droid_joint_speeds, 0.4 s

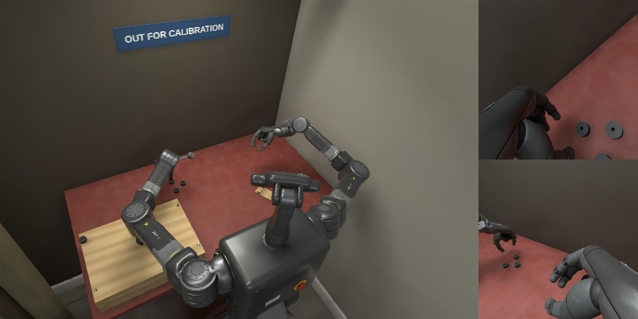R joints 70 67 -56 87 116 -59 7, 523 -295 1091, -10 64 -76, 96 25 9, 22, tips 15 28 125, 24 66 125, 6 66 126, -10 41 66, -21 39 60. L joints 80 17 -81 60 53 -61 44, 671 87 934, 0 1 -100, -100 8 1, 28, tips 16 -16 124, 15 -76 125, 7 -44 74, -10 -40 66, -21 -39 59. Torso joints 319. Base. Camera -318 369 2026, 59 -41 -69, -49 -87 9

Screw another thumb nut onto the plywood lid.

[0.00, 0.00, 0.00, 0.00, 0.00, 0.00, 0.00, 0.77, 0.000, 0.000, 0.000, 0.000, 0.000, 0.000, 0.000, 0.000, 0.000, 0.000, 0.000, 0.000, 0.000, 0.000, 0.000, -0.07, -0.14, -0.02, -0.20, -0.11, 0.07, 0.11, 0.70, 0.000, 0.000, 0.000, 0.000, 0.000, 0.000, 0.000, 0.000, 0.000, 0.000, 0.000, 0.000, 0.000, 0.000, 0.000, 0.000, 0.000, 0.000, 0.000]
